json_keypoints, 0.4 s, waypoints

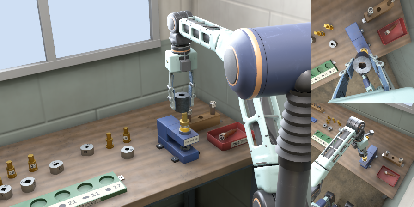R 583 -178 232, 0 0 -100, -36 -93 0, 53. Base. Camera -434 692 862, 73 -54 -43, -61 -79 -4
{"arm": {"points": [582.8, -177.6, 352.3, 596.6, -144.3, 232.2, 570.1, -212.1, 232.5]}, "base": [0.0, 0.0, 0.000]}

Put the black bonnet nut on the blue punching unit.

{"arm": {"points": [580.0, -187.9, 314.7, 591.0, -159.0, 194.6, 570.1, -217.8, 194.7]}, "base": [-0.1, 0.0, 0.000]}
